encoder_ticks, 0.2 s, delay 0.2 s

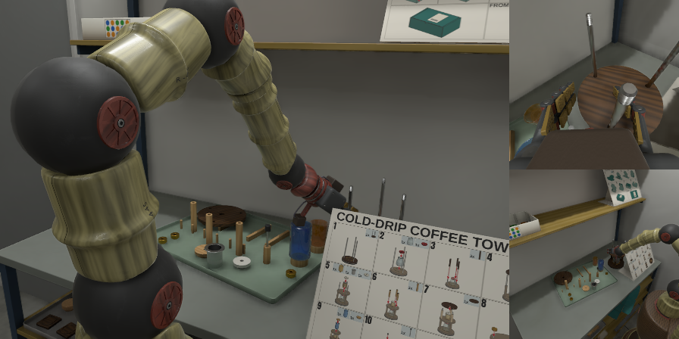R joints 18 -12 67 83 -101 29 129, 615 -322 987, 49 -65 -59, -82 -57 -5, 82. Torso joints 182. Base. Camera -361 -225 1397, 94 17 -28, 19 -98 2
2249,1909,2805,2994,894,2374,3520,82,182,0,0,2048

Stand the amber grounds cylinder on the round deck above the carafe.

2250,1907,2797,3000,902,2373,3510,82,182,0,0,2048
